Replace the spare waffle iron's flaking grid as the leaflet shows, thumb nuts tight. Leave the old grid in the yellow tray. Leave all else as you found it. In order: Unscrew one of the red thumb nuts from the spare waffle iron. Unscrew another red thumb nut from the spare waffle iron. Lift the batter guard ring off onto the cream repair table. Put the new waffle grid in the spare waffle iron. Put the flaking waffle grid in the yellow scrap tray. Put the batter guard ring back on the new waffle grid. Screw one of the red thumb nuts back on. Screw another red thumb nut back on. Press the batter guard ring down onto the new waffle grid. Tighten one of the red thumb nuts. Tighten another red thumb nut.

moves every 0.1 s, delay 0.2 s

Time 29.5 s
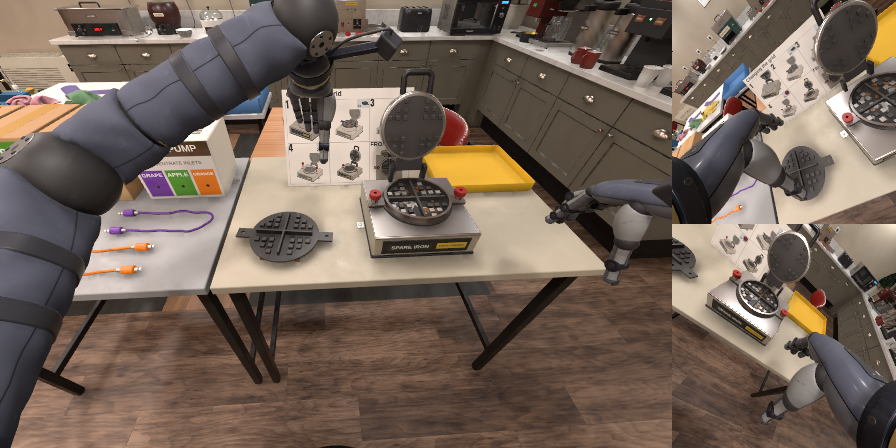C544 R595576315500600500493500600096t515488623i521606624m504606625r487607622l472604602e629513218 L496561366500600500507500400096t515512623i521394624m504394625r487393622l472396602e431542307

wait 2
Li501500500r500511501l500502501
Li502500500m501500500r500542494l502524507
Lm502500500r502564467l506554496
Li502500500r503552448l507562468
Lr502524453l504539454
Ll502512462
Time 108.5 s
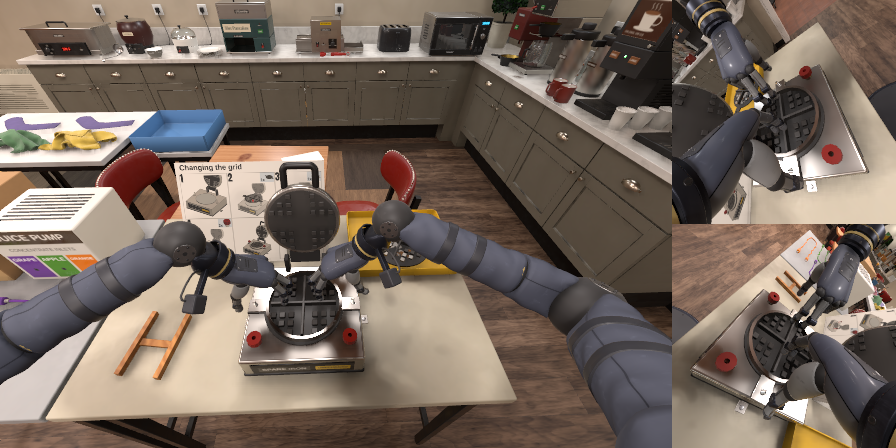C544 R506632328507600501400507502082t515496624i524591625m506596625r490540566l479540559e596594298 L463632321493600498406493466077t515498624i524408625m506404625r490460566l478461560e384590267

R505498480501528504500t500503498i500488500m500488500 L496499484502479496500t500487500i500512500m500512500
R504499480501528504500t500509500i500495500m500488500 L497499485502480496500t500495500i500506500m500512500
R504501481501527504500t500512500i500495500m500495500 L496501485502483496500t500497500i500505500m500505500
R504502482501525504500t500512500m500495500 L496504486502486497500t500498500m500505500
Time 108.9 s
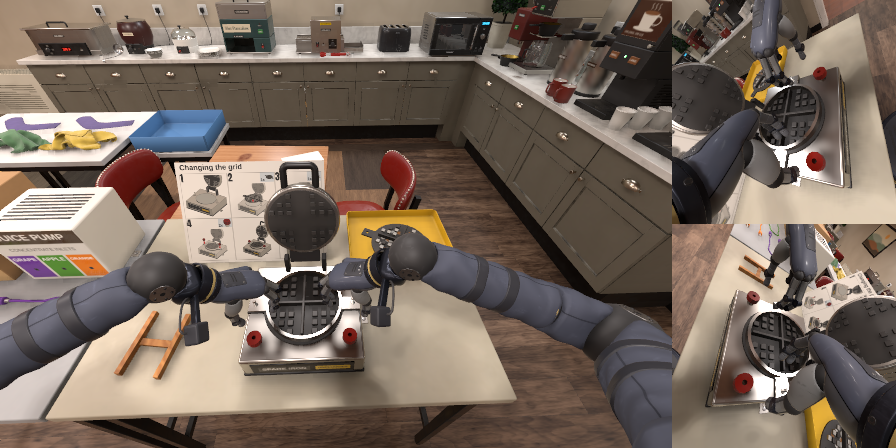C544 R508631320501600501410500544060t515505624i523578625m506581625r490540566l479540559e605598289 L462631315499600501421500439049t515484624i524422625m506418625r490460566l478461560e377588256

R504504482501515502500t500501500i500498500m500498500 L497506487501492498500t500498500m500501500
R504507483500505501500t501507499i500494499m500493499r500500499l500500499 L498506489t501491499i500505499m500505499r500499498l500500498
R503506489t500499500i500499500m500499500r500500501l500499500 L499504494t500497500i500502500m500502500r500499500l501500500
R501503495t500510499i500496499m500496499r500500499l500500499 L500503498t501490498i500505499m500506499r500500498l501500498
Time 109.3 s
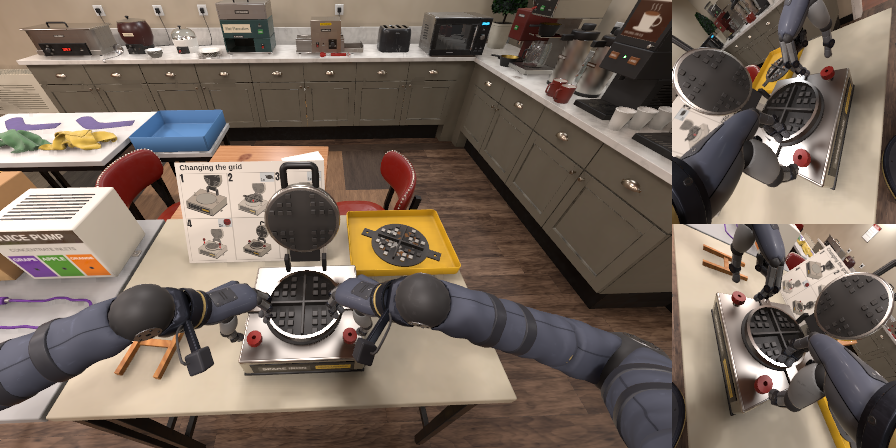C544 R510633312496600503427495568045t515515625i523575625m506575625r490540566l479540559e607604281 L460633309503600503432504427042t515481624i524425625m506424625r490460566l478461560e374588248

Rt500501500i500503500m500503500r500500501l500500501 Lt500504500i500498500m500499500r500500501l500500501
Rt500501500 Ll500500501
R500500500m500503501 Lm500497501
hold
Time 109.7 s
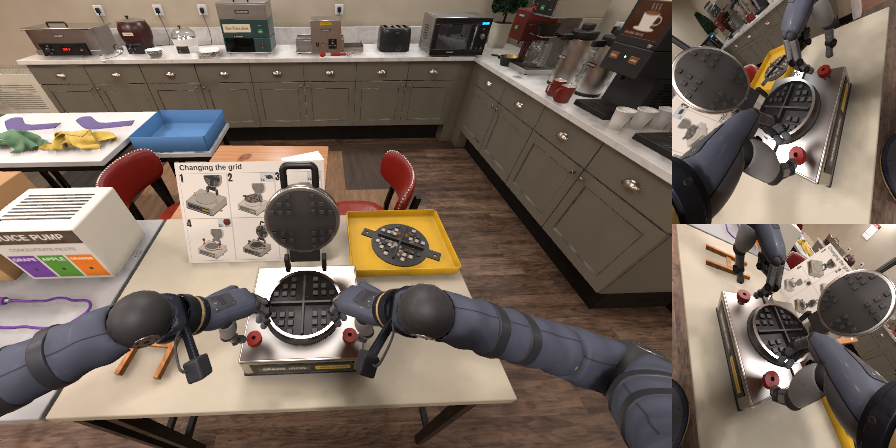C544 R510634309496600503427495568037t515521624i523573625m506573625r490540566l478539559e608605279 L460634308503600503432504427034t515476624i524428625m506427625r490460565l479461559e374588246

hold
hold
R501508499500500499500 L500507499
R501515498 L500514498
R500516499 L500515498
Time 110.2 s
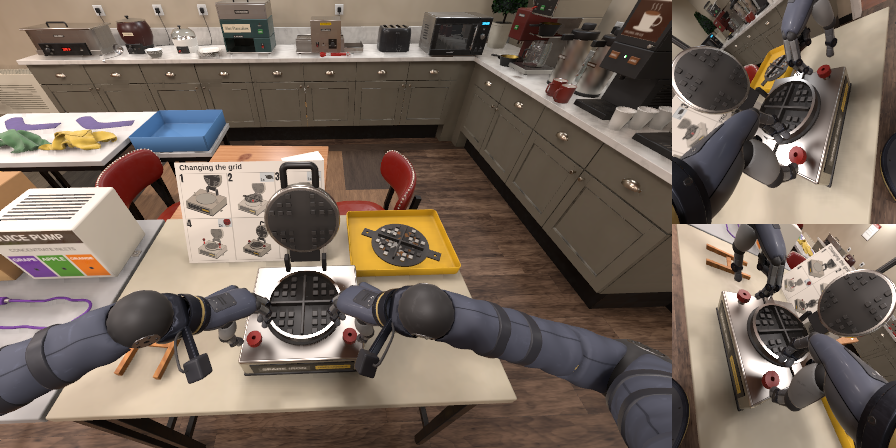C544 R510634309496600503427495568040t515519624i524575625m506575626r490540566l478539560e608605279 L460634308503600503432504427040t515481624i524426625m506425625r490459566l479461560e374588246

R500513499t500504500i500497500m500495499 L500513498t500496501i500503501m500505500
R500508499t500505500i500496500 L500509499t500495501i500504501
R500505500t500505500m500495500 L500505500t500495500i500504500m500505500
Rt500504500i500496500m500496500 L500502500500499501500t500494500i500506500m500505500
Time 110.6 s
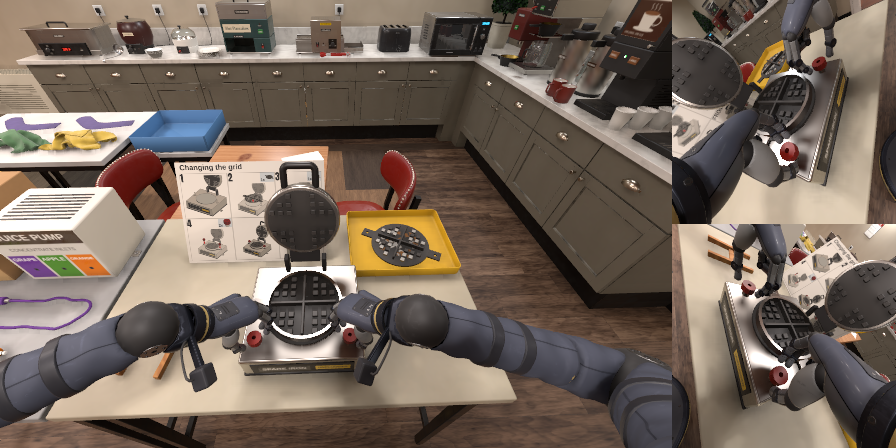C544 R511641309497600503427496568037t515521624i524573625m506572625r490540566l478539560e608607276 L460641307503600503432504427037t515479624i524427626m506428625r490459566l479461560e374590245

Rt500504500i500496500m500496500 Lt500494500i500506500m500505500
Rm500495500 Li500505500m500505500
Rt500504500i500496500m500496500 Lt500500499i500507500m500503500
Rt500499500m500501500 Lt500491497i500505498m500504498r500500499l500500499
